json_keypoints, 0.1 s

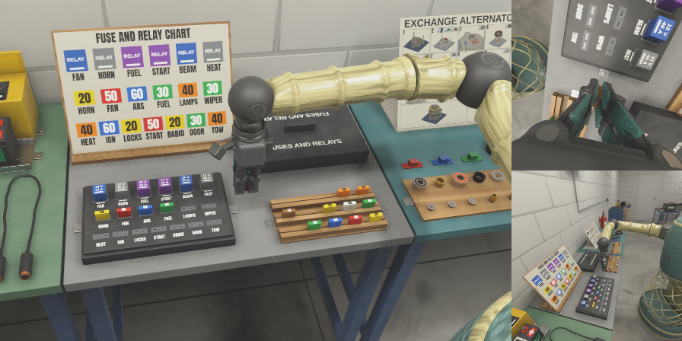R 721 -51 898, -1 0 -100, 90 -43 -1, 8. Base. Camera 109 450 1747, 53 -46 -71, -60 -79 6
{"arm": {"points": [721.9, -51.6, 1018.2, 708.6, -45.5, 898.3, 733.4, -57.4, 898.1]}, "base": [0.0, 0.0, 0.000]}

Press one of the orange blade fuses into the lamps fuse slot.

{"arm": {"points": [747.8, -0.9, 1017.0, 738.8, 3.8, 897.0, 756.8, -4.8, 896.9]}}
